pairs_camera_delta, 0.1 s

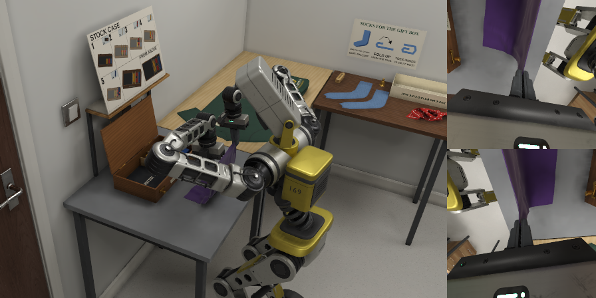R 50 -30 1920, 8 86 50, -91 -14 39, 2. L -47 84 1736, 8 86 50, 91 15 -39, 2. Base. Camera 1199, 6 -83 -55

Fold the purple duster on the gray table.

R: position x=+20 y=+30 z=+8 rotation rx=-1.7 ry=+1.9 rz=-3.0 grip=-2 | L: position x=+20 y=+30 z=+9 rotation rx=-1.7 ry=+1.9 rz=-3.0 grip=-2 | base forward=+0 left=+0 turn_left=+0.0
